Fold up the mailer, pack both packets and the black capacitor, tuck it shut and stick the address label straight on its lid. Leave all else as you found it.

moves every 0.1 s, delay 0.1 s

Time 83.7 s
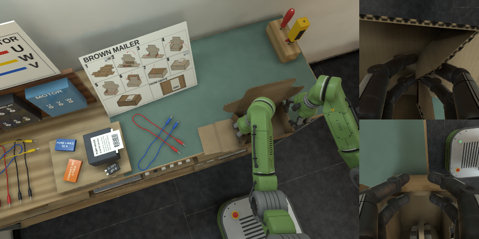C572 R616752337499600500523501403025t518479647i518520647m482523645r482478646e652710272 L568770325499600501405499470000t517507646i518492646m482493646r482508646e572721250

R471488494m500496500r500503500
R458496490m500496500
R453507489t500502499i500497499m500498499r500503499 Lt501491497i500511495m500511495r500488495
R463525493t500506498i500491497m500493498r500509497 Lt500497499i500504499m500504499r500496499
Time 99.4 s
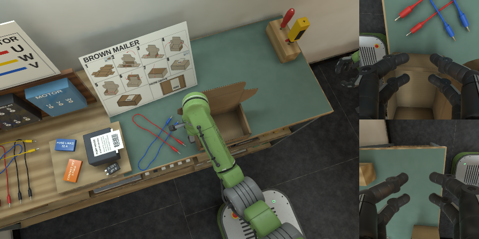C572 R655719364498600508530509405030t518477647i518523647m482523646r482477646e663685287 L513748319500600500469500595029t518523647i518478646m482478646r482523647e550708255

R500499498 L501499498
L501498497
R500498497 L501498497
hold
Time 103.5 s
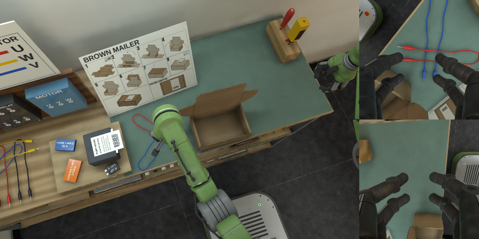C572 R631719359498600508529509405030t518477647i518523647m482523646r482477646e638685281 L486739307495600503414495551045t518531647i518469646m482469647r482531647e526708245

B507561494
B507559495
B506553495
B505546496
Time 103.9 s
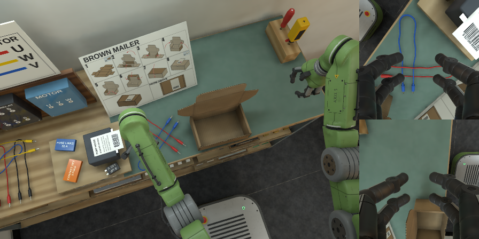C572 R608719354498600508527509404030t518477647i518523647m482523646r482477646e614685276 L463739305495600503415495553045t518531647i518469646m482469647r482531647e501708242

B504538496
B503528497
B502517498
hold
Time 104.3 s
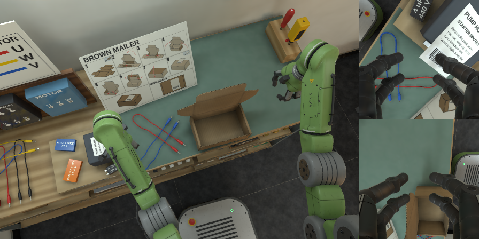C572 R594719351498600509526509404030t518477647i518523647m482523646r482477646e599685273 L448739303496600503416495554045t518531647i518469646m482469647r482531647e485708240

hold
hold
hold
hold
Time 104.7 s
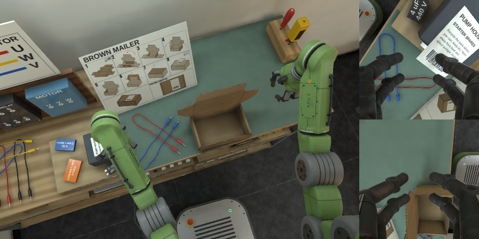C572 R593719350498600508526509404030t518477647i518523647m482523646r482477646e597685273 L447739304495600503416495554045t518531647i518469646m482469647r482531647e484708240

hold
L482500492501482500500t500504500i500497500m500497500r500504500
L466499485502464499500t500510500i500491500m500491500r500509500
L458498482503455499500t500514500i500486500m500486500r500514500
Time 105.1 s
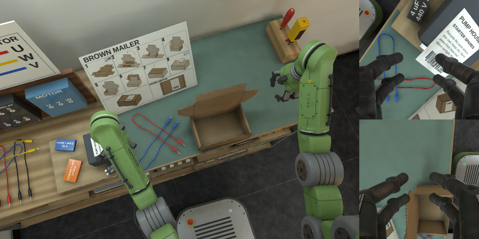C572 R592719350498600508526509404030t518477647i518523647m482523646r482477646e597685273 L444739303495600503412494547047t518531647i518468646m482468647r482531647e483708240

L458498482502454500500t500516500i500483500m500483500r500517500
L459498482502454500500t500517500i500482500m500482500r500518500
L459498481502455500500
L459498482502455500500
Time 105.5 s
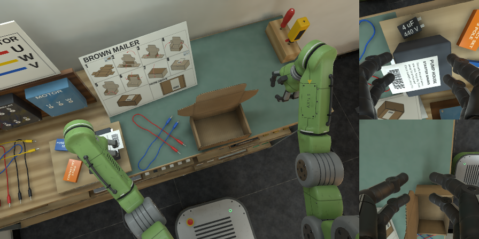C572 R592719350498600508526509404030t518477647i518523647m482523646r482477646e597685273 L426739295495600503402495483085t518551647i518450647m482450647r482550647e475708240

L458498482502455500500
L458498482503455500500
L460499482503456500500
L463501483502459500500
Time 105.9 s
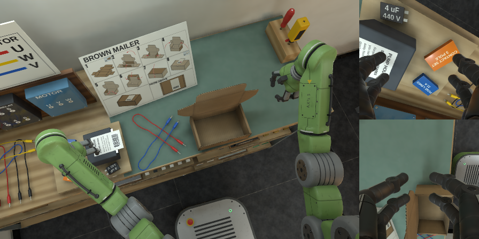C572 R592719350498600509526509404030t518477647i518523647m482523646r482477646e597685273 L409739288494600502432498427097t518557647i518443647m482443647r482556647e464708240

L468505485502464500500
L478514489501474501500
L487524493501484501500
L496532497500493501500
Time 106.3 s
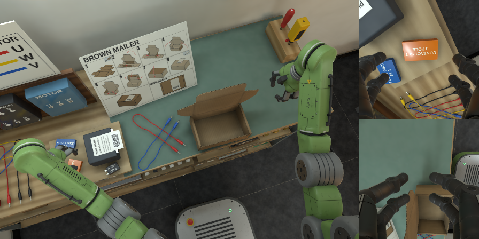C572 R592719350498600509526509404030t518477647i518523647m482523646r482477646e597685273 L395742283494600501476500403097t518557647i518443647m482443647r482557647e457708239

L500534499
L502522500
hold
L502500499
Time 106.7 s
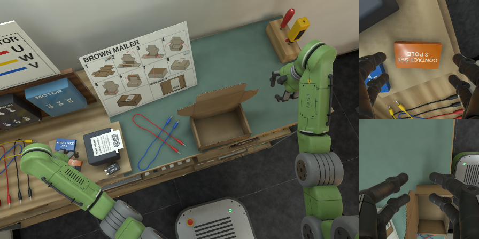C572 R592719350498600508526509404030t518477647i518523647m482523646r482477646e597685273 L393754282494600501483500401097t518557647i518443647m482443647r482557647e458711238

hold
Le503492498
hold
L502498500
hold
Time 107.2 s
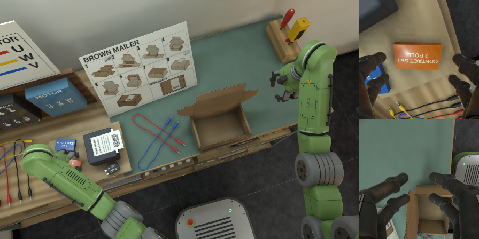C572 R592719350498600508526509404030t518477647i518523647m482523646r482477646e597685273 L393754282493600501483500402097t518557647i518443647m482443647r482557647e458711237

hold
hold
L502510500t500499500
L503521500
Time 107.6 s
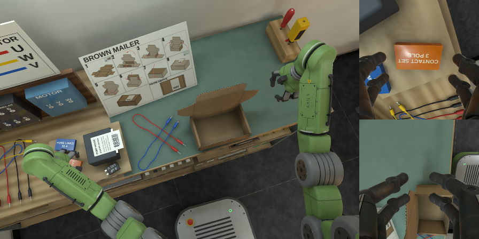C572 R592719350498600508526509404030t518477647i518523647m482523646r482477646e597685273 L394754282493600501482500402097t518557647i518443647m482443647r482557647e458711237

L503523500
L502517500t500497500i500503500m500501500r500498500
L501509500t500492500i500508500m500507500r500492500
Lt500489500i500512500m500510500r500489500
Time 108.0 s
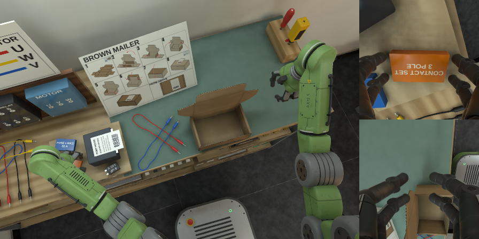C572 R592719350498600508526509404030t518477647i518523647m482523646r482477646e597685273 L394763282494600501482499402093t518554647i518445647m482444647r482556647e460713237

Li500505500m500510500r500490500
Lt500506500i500499500m500504500r500500499
Lt500501500i500509500m500506500r500494500
Lt500494500i500518500m500514500r500485500
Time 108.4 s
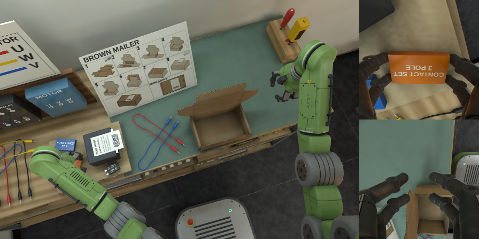C572 R592719350498600508526509404030t518477647i518523647m482523646r482477646e597685273 L394764283494600501482500402086t518551647i518449647m482450647r482550646e460713237

Lt500486499i500523498m500522498r500476498
L501495499
L501479499t500488500
L501461499i500521498
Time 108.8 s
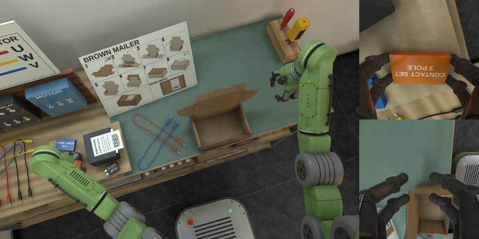C572 R592719350498600508526509404030t518477647i518523647m482523646r482477646e597685273 L394763283493600501482500402080t518550647i518453647m482453647r482549646e460713237

L501451499
L503450499
L511456502500502500500
L522466505500505500500
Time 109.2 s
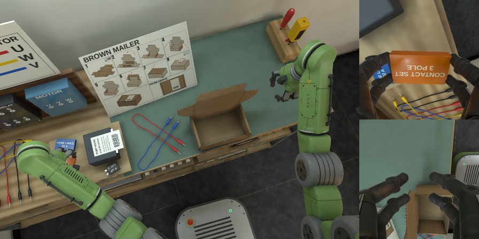C572 R592719350498600508526509404030t518477647i518523647m482523646r482477646e597685273 L395744282493600501482500402080t518550647i518453647m482453647r482549646e458710238

L538480508500508499500
L553492511500511499500
L563498512500513500500
L567499514500514500500
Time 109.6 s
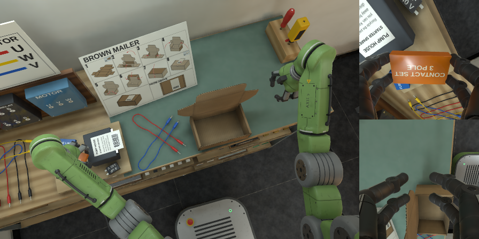C572 R592719350498600508526509404030t518477647i518523647m482523646r482477646e597685273 L411737286493600503470501405080t518550647i518453647m482453647r482549646e465707238

L567499514500515499500
L567500514499515499500
L566501514499514499500
L567501515500514499500
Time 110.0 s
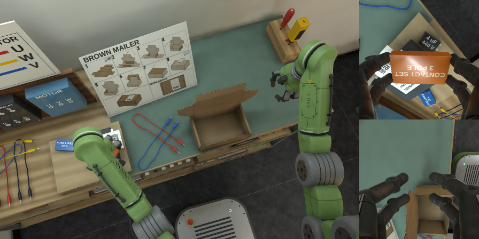C572 R592719350498600508526509404030t518477647i518523647m482523646r482477646e597685273 L438737292493600504451500413080t518550647i518453647m482453647r482549646e482708234

L567500515500515499500
L567499514500515499500
L568500514500514499500
L567500514500514499500
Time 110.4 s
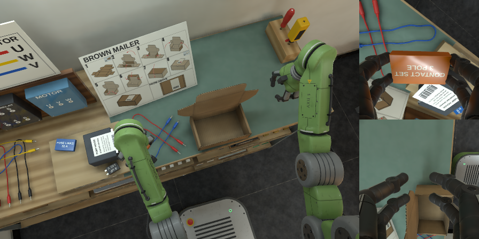C572 R592719350498600508526509404030t518477647i518523647m482523646r482477646e597685273 L462737298493600505436500423080t518550647i518453647m482453647r482549646e493708230

L565501514500515499500
L563501515501514499500
L562501517501514500500
L560502519501514500500
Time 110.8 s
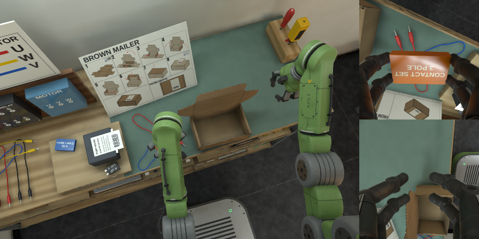C572 R592719350498600508526509404030t518477647i518523647m482523646r482477646e597685273 L492738305495600507421500439080t518550647i518453647m482453647r482549646e500708231

L557504523501514499500
L555505525502513499500
L554506527502513500500
L552506527502513500500
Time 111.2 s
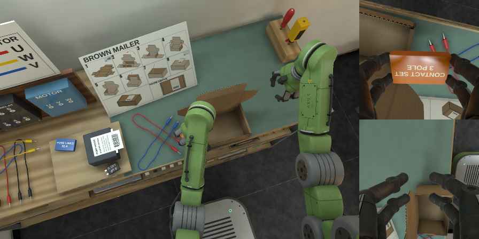C572 R592719350498600509526509404030t518477647i518523647m482523646r482477646e597685273 L515740315495600509411500455080t518550647i518453647m482453647r482549646e507710239

L551505526502512500500
L548506524502512500500
L541514519502509499500
L532522512502505499500
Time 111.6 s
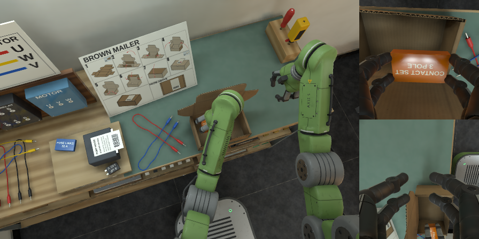C572 R592719350498600508526509404030t518477647i518523647m482523646r482477646e597685273 L535743327496599510404499471080t518550647i518453647m482453647r482549646e516709250

L519518505
L507508501
hold
hold
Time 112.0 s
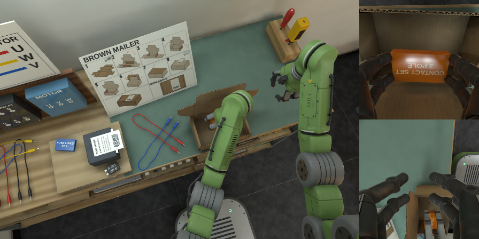C572 R592719350498600508526509404030t518477647i518523647m482523646r482477646e597685273 L542750329496599512404500473080t518550647i518453647m482453647r482549646e520711252

hold
hold
hold
L498499498
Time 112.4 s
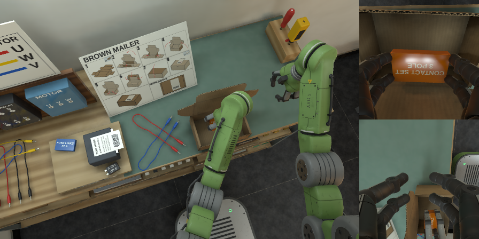C572 R592719350498600508526509404030t518477647i518523647m482523646r482477646e597685273 L542750329497599512404500473080t518550647i518453647m482453647r482549646e520711252

hold
hold
hold
L499515499499501499500
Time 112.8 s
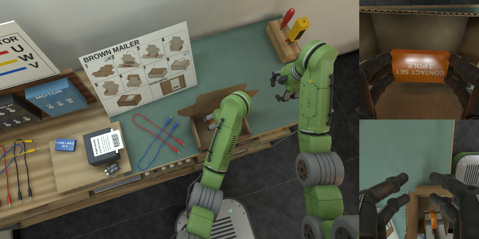C572 R592719350498600508526509404030t518477647i518523647m482523646r482477646e597685273 L542750329497599512404500473080t518550647i518453647m482453647r482549646e520711252

L499531500497501499500
L499538499496500499500
L499535500497500499500
L499528499
